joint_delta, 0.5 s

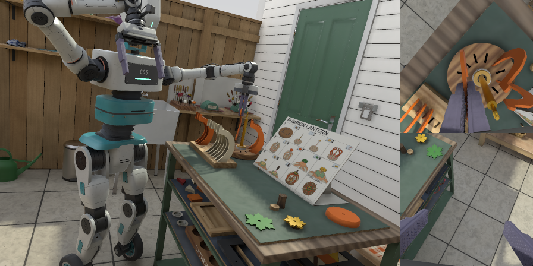R joints 153 51 -112 113 107 -90 66, 441 -252 401, 49 -9 -87, -17 -99 0, 128. L joints 124 73 -111 85 99 -102 123, 434 492 228, -1 0 -100, 93 36 -1, 5. Torso joints 402. Base. Camera 1191 -903 459, -57 78 -24, 77 61 16

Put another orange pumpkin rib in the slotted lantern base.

R500499500500500500500500 L458489495422482542521495 B500500500
